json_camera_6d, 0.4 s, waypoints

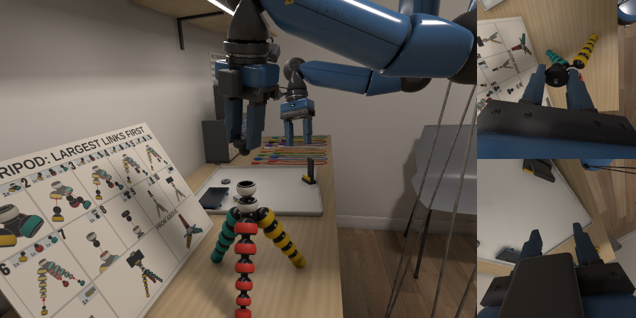R 183 -53 887, 3 100 -7, 74 -7 -67, 51. L 9 -36 495, -3 90 43, 74 31 -60, 34. Base. Camera 1167, -8 -96 -26
{"right": {"position": [0.183, -0.053, 0.887], "rotation": [0.670, 0.035, 0.742, 0.742, -0.072, -0.666], "gripper": 0.051}, "left": {"position": [0.009, -0.036, 0.495], "rotation": [0.676, -0.299, 0.674, 0.737, 0.306, -0.603], "gripper": 0.034}, "base": [0.000, 0.000, 0.000]}

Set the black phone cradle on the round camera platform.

{"right": {"position": [0.224, -0.038, 0.927], "rotation": [0.949, -0.141, 0.283, 0.308, 0.201, -0.930], "gripper": 0.054}, "left": {"position": [0.011, -0.016, 0.461], "rotation": [0.666, -0.028, 0.745, 0.741, 0.137, -0.657], "gripper": 0.000}, "base": [0.000, 0.000, 0.000]}
